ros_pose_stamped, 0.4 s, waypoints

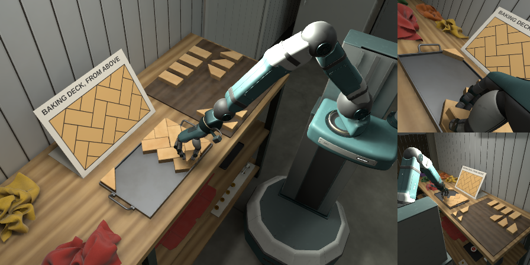R 438 -439 75, 22 10 -97, 35 -94 -2, 19, tips 16 29 125, 20 60 125, 5 66 125. Base. Camera 1102 -27 1114, -57 -32 -76, -51 86 3
pose: {position: {x: 0.4381, y: -0.4390, z: 0.0751}, orientation: {x: -0.977, y: -0.174, z: -0.118, w: 0.031}}
gripper: {position: 0.0190}
thumb: {thumb_x: 0.0155, thumb_y: 0.0290, thumb_z: 0.1246}
index: {index_x: 0.0205, index_y: 0.0598, index_z: 0.1253}
middle: {middle_x: 0.0047, middle_y: 0.0662, middle_z: 0.1246}
base: {forward: 0.0000, left: 0.0000, turn_left: 0.000}

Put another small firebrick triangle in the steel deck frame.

pose: {position: {x: 0.4408, y: -0.4392, z: 0.0736}, orientation: {x: -0.977, y: -0.174, z: -0.115, w: 0.032}}
gripper: {position: 0.0046}
thumb: {thumb_x: 0.0166, thumb_y: 0.0423, thumb_z: 0.1212}
index: {index_x: 0.0206, index_y: 0.0512, index_z: 0.1226}
middle: {middle_x: 0.0048, middle_y: 0.0602, middle_z: 0.1224}
base: {forward: 0.0615, left: 0.0000, turn_left: 0.002}
